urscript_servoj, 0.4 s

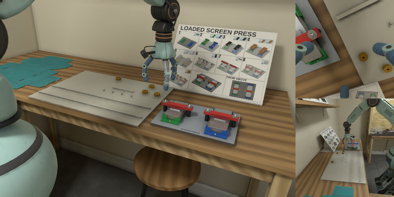R joints 20 39 90 4 45 -59, 509 -193 103, 0 0 -100, 81 59 1, 107, tips 0 -64 147, 52 30 146, -53 30 147. Torso joints 289. Base. Camera -289 -496 424, 83 37 -42, 42 -91 3
servoj([0.3539, 0.6752, 1.5716, 0.0649, 0.7777, -1.0274])
rq_move(63)
set_thumb([0.000, -0.064, 0.147])
set_index([0.052, 0.030, 0.146])
set_middle([-0.053, 0.030, 0.147])
set_torso([0.289])
set_base([0.000, 0.000, 0.0000])

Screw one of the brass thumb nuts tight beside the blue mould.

servoj([0.2768, 0.7947, 1.4302, 0.0461, 0.7934, -1.6066])
rq_move(118)
set_thumb([0.000, -0.052, 0.147])
set_index([0.035, 0.020, 0.147])
set_middle([-0.037, 0.021, 0.147])
